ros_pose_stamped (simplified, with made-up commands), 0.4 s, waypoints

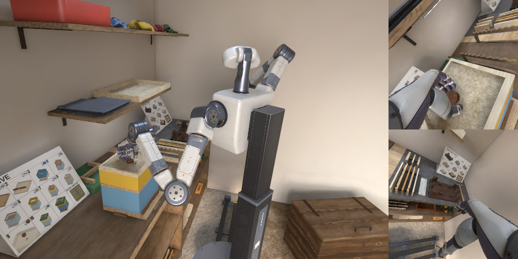R 412 -470 347, 0 0 -100, 100 0 0, 96, tips 15 -12 123, 21 106 124, 4 106 125, -13 107 122, -28 104 102. L 355 429 259, 0 0 -100, -100 0 0, 43, tips 15 -17 124, 21 -75 125, 4 -75 125, -13 -75 122, -28 -76 109. Base. Camera -586 963 835, 65 -67 -36, -70 -71 5
right_pose: {position: {x: 0.4122, y: -0.4696, z: 0.3472}, orientation: {x: 0.707, y: 0.707, z: 0.000, w: 0.000}}
right_gripper: {position: 0.0960}
right_thumb: {thumb_x: 0.0150, thumb_y: -0.0120, thumb_z: 0.1231}
right_index: {index_x: 0.0211, index_y: 0.1057, index_z: 0.1242}
right_middle: {middle_x: 0.0040, middle_y: 0.1063, middle_z: 0.1253}
right_ring: {ring_x: -0.0125, ring_y: 0.1067, ring_z: 0.1216}
right_little: {little_x: -0.0281, little_y: 0.1044, little_z: 0.1022}
left_pose: {position: {x: 0.3552, y: 0.4288, z: 0.2585}, orientation: {x: 0.708, y: -0.707, z: 0.001, w: 0.000}}
left_gripper: {position: 0.0430}
left_thumb: {thumb_x: 0.0153, thumb_y: -0.0169, thumb_z: 0.1243}
left_index: {index_x: 0.0208, index_y: -0.0750, index_z: 0.1253}
left_middle: {middle_x: 0.0035, middle_y: -0.0748, middle_z: 0.1251}
left_ring: {ring_x: -0.0126, ring_y: -0.0750, ring_z: 0.1218}
left_little: {little_x: -0.0277, little_y: -0.0760, little_z: 0.1094}
base: {forward: 0.0000, left: 0.0000, turn_left: 0.000}

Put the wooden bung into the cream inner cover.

left_pose: {position: {x: 0.3555, y: 0.4288, z: 0.2708}, orientation: {x: 0.707, y: -0.708, z: 0.001, w: 0.000}}
left_gripper: {position: 0.0410}
left_thumb: {thumb_x: 0.0153, thumb_y: -0.0191, thumb_z: 0.1243}
left_index: {index_x: 0.0208, index_y: -0.0759, index_z: 0.1253}
left_middle: {middle_x: 0.0036, middle_y: -0.0751, middle_z: 0.1252}
left_ring: {ring_x: -0.0126, ring_y: -0.0754, ring_z: 0.1217}
left_little: {little_x: -0.0277, little_y: -0.0766, little_z: 0.1094}
base: {forward: 0.0001, left: -0.0001, turn_left: 0.000}
